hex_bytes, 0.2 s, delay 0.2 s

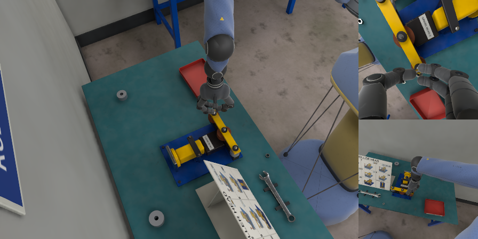R 57 1047 657, 0 100 0, -99 0 11, 2, tips 0 -16 158, 15 8 160, -15 9 160. Base. Camera 1182, -7 86 51, 100 8 0

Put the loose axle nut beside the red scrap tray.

7808507D4803802900FFF800800800800800800800800800800800800
